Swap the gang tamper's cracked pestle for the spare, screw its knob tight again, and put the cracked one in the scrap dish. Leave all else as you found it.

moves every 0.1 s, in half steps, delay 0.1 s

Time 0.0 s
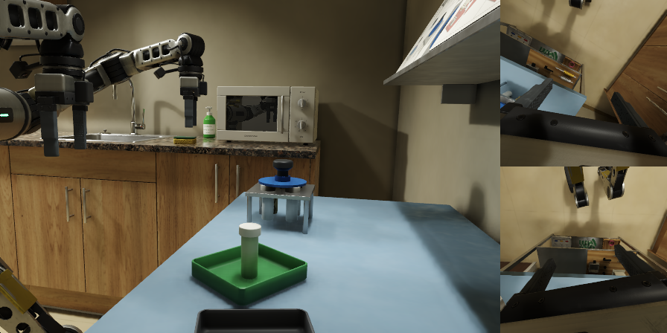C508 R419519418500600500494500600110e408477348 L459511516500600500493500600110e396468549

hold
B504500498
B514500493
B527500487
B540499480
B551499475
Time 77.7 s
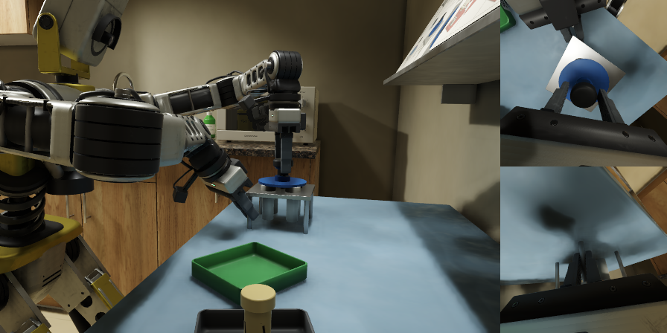C508 R503554442554577535445500583010e466508351 L518531451501600500469500595054e488486516

L500500500497390501500
L500500500500390500500
L500500500500388500500
L500500500500388500500
L502500501497388501500e496484501
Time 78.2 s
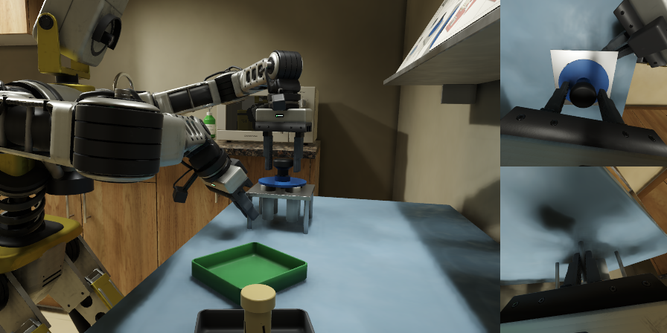C508 R503554442554577535445500583010e466508351 L518531451501600500403501523054e487483517

L500498500497388501500
L500498500500388500500
L500500500500388500500
L500500500499388502500
L500500500499388502500e492480497
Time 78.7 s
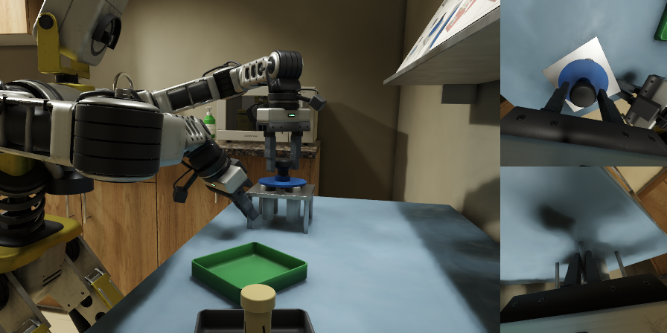C508 R503554442554577535445500583010e466508351 L518531451500600499430500429054e486480516

L500500500500390500500
L500500500500390500500
L500500500498388499500
L500500500500388500500
L500500500499388502500
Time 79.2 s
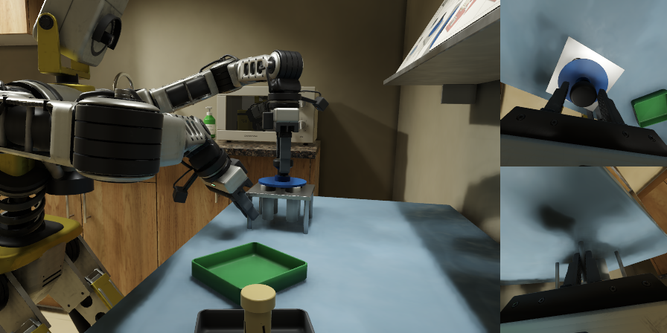C508 R503554442554577535445500583010e466508351 L519531451501600500524499403054e485475516

L501500498499388502500
L500500500500388500500
L500498500500388500500e489476494
L500500500500396500500
L500500500500434500500
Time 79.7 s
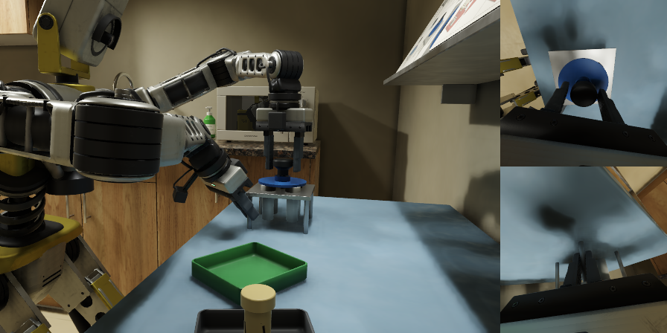C508 R503554442554577535445500583010e466508351 L519531451501600500595499468054e483470514

L500500500500484500476
L500500500500542500500
L500500500500586500500
L500500500500608500500
L500500500500612500500
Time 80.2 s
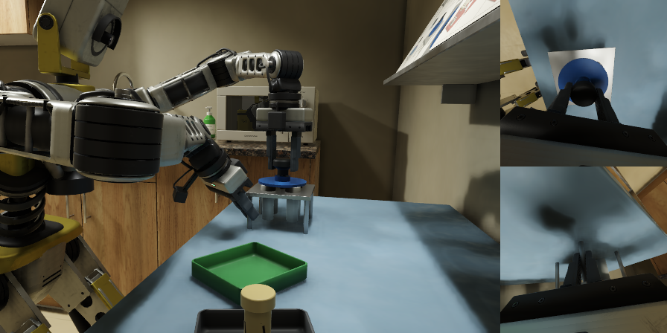C508 R503554442554577535445500583010e466508351 L519531451501600499574499433042e484472515

L500500500500612500500
L500500500501612498500e505512504
L500500500501612498500
L500500500501612498500
L501500498503612499500
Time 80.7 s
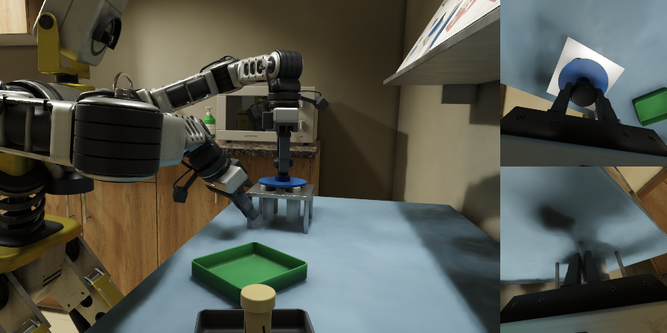C508 R503554442554577535445500583010e466508351 L518531451501600499481499402042e485477516

L501500498503612499500
L501500498501612498500
L500502500501612498500e504512501
L501500498501612498500
L501500498501612496500
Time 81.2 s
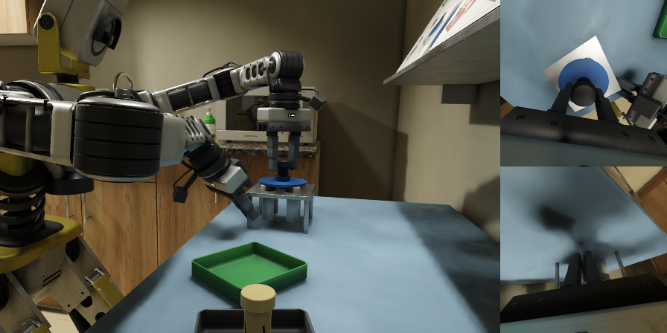C508 R503554442554577535445500583010e466508351 L519531452500600499406499465042e487481517

L501500498501612496500
L499502497501612496500
L499502497499612496500e502506501
L499502497499612496500
L499502497499612497500
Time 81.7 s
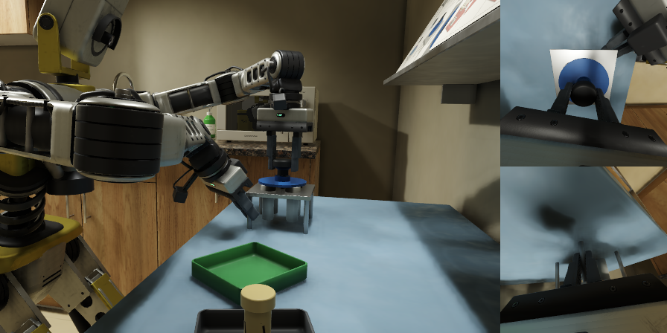C508 R503554442554577535445500583010e466508351 L519531452500600500421500561042e488484516

L499502497499612497500
L499502497499612497500
L499502497498612499500
L496502499498612499500
L496502499498614499500e501506504
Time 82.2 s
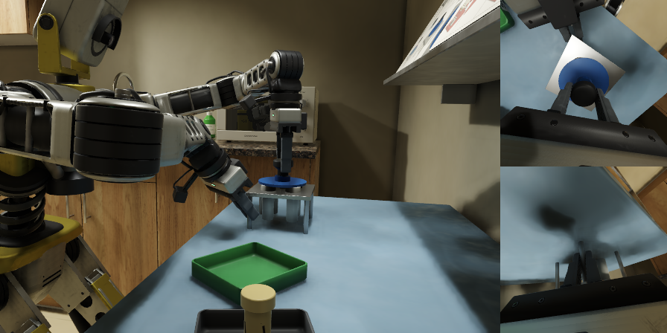C508 R503554442554577535445500583010e466508351 L519531451501600500511500599042e489487516

L496502499499614502500
L498502499499604502500
L498502499499566502500
L497502501499526502500
hold
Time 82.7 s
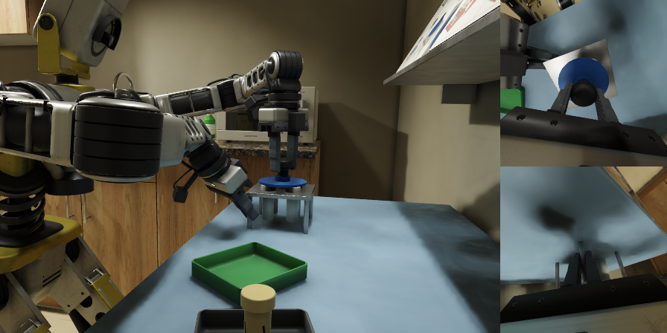C508 R503554442554577535445500583010e466508351 L519531451501600499573500568042e489489516

hold
L497502501499454502512
L497502501499408502500
L498500499499388502500
L500498500497388501500e497486501
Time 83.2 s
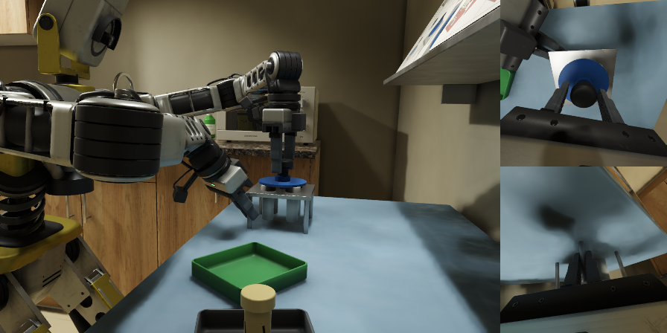C508 R503554442554577535445500583010e466508351 L518531451501600500529500596054e489488516

L500500500498388499500
L500500500500388500500
L500500500499388502500
L500500500497388501500
L500500500498388499500e496484501
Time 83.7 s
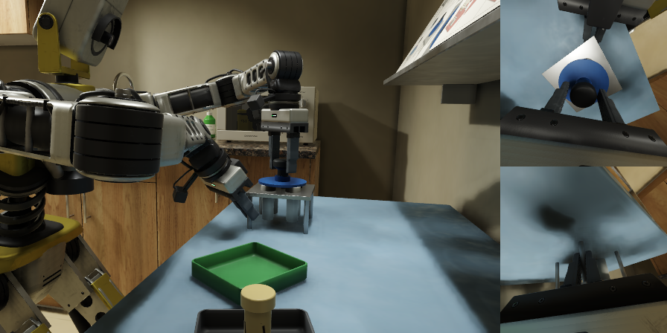C508 R503554442554577535445500583010e466508351 L518531451501600499434501575054e488485517

L501500498500390500500
L501500498499390502500
L502500501497388501500
L499500502500388500500
L499500502500388500500e494482498
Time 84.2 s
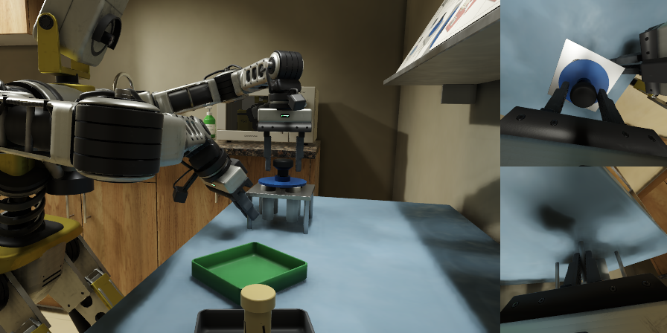C508 R503554442554577535445500583010e466508351 L519531451501600499402501482054e487482517

L500500500500388500500
L500498500498388499500
L500500500497388501500
L500500500499388502500
L500500500499388502500
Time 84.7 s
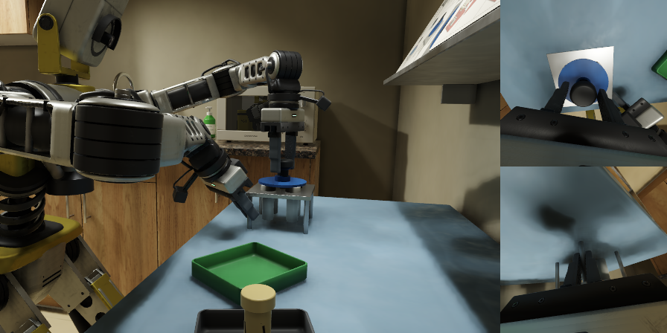C508 R503554442554577535445500583010e466508351 L519531451500600499464499407054e486478516

L500500500500390500500e493478495
L500500500500390500500
L500500500500388500500
L501500498500388500500
L500500500499388502500
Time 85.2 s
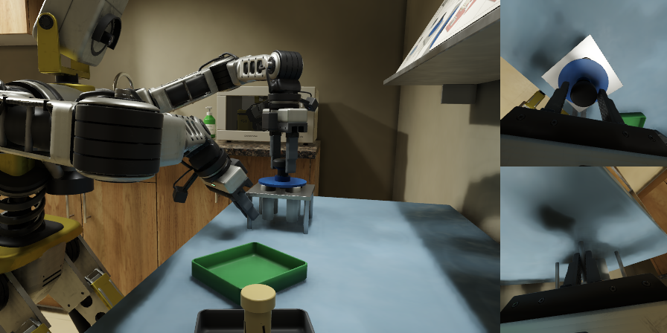C508 R503554442554577535445500583010e466508351 L519531451501600500561499420054e484473515

L500500500497388501500
L500500500498396499500e489478494
L500500500500434500500
L500500500500482500476
L500500500500542500500
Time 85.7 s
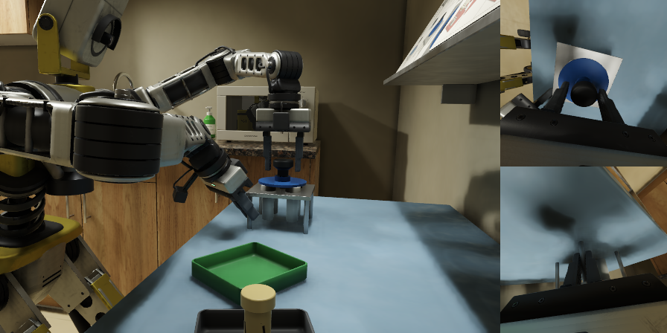C508 R503554442554577535445500583010e466508351 L519531451501600499597499477045e482470514

L500500500502588501500
L500500500502608501500
L500500500500612500500
L500500500502612501500
L500500500503612499500
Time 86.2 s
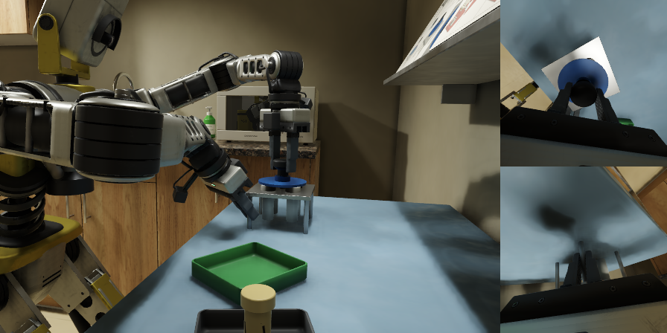C508 R503554442554577535445500583010e466508351 L519531451501600499541499409042e485475516

L500500500503612499500e506512502
L500500500503612499500
L500500500503612499500
L500500500503612499500
L500500500503612499500
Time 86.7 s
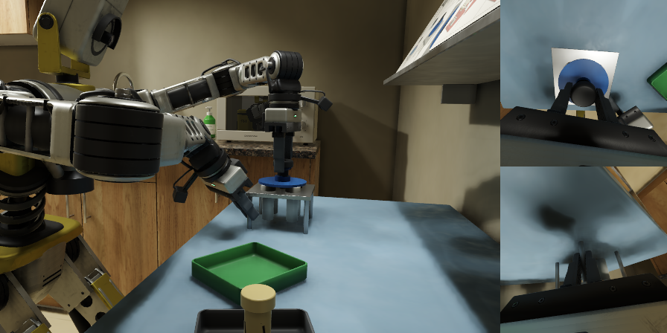C508 R503554442554577535445500583010e466508351 L519531451500600499444499417042e486479517

L501502498503612499500e503508497
L501502498503612497500
L501502498501612496500
L501502498501612496500
L499502497501612496500
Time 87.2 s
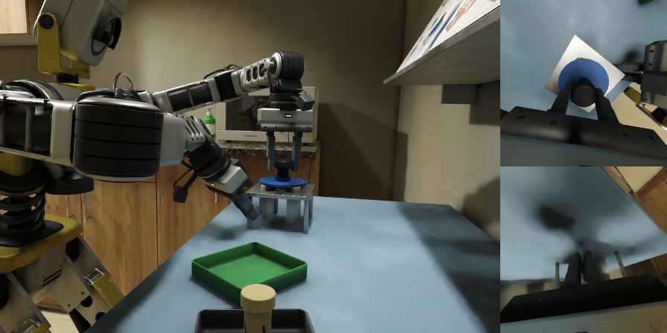C508 R503554442554577535445500583010e466508351 L519531452499600499400499505042e487483517

L499502497499612496500
L499502497499612496500
L499502497499612496500
L499502497499612497500e499502504
L499502497497612497500
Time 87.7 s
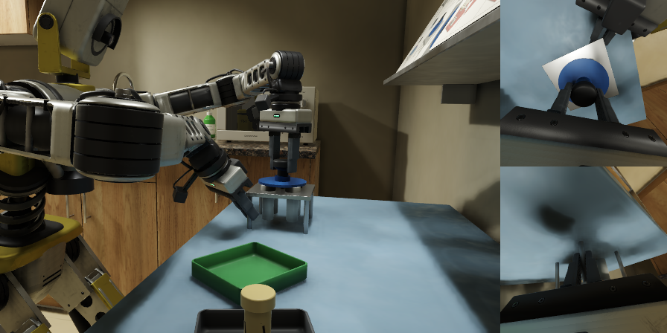C508 R503554442554577535445500583010e466508351 L519531452500600501452499588042e488485516

L499502497496612499500
L498502499498612499500
L498502499498612499500
L498502499497612501500
L498502499497606501500
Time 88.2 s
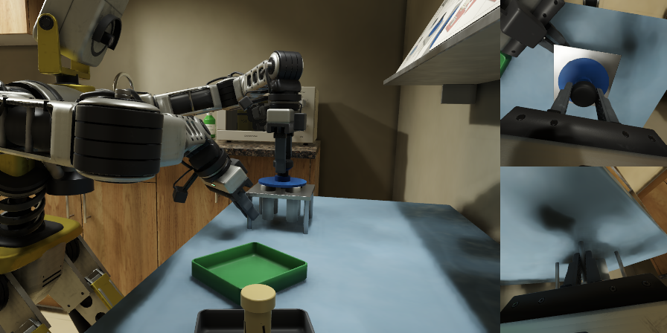C508 R503554442554577535445500583010e466508351 L519531451501600500550499587042e489488516

L498502499499568502500
hold
hold
hold
L498502499497454501512
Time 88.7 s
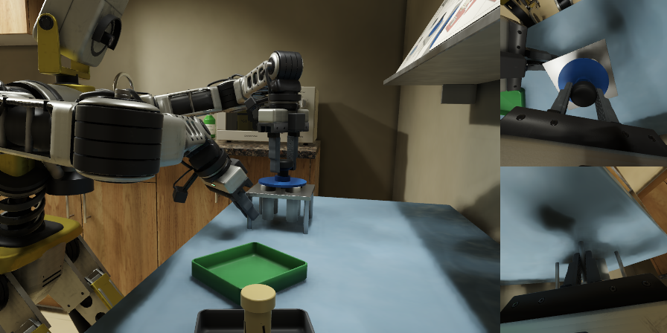C508 R503554442554577535445500583010e466508351 L519531451501600500573499568042e489489516

L498502499497410501500e496488505
L500500500497390501500
L500498500499388502500
L502500501499388502500
L500500500500388500500
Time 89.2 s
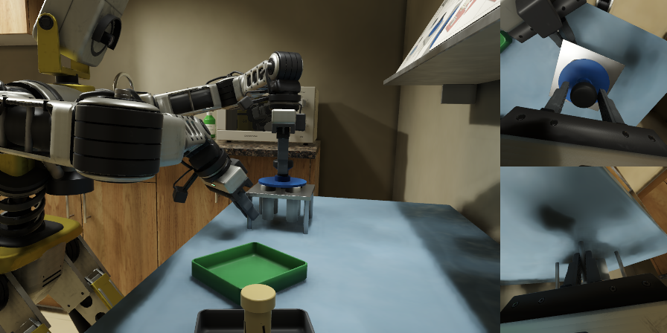C508 R503554442554577535445500583010e466508351 L519532451500600500489501599054e488487517

L500500500500388500500
L500500500498388499500
L500500500498388499500e495484502
L500500500497388501500
L500498500499388502500
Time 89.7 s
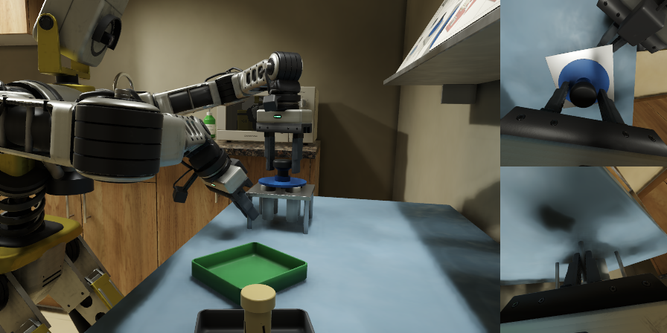C508 R503554442554577535445500583010e466508351 L518532451501600499409501542054e487484517

L500500500499388502500
L500500500500390500500
L500500500500390500500
L500500500500388500500e494482498
L500500500498388499500
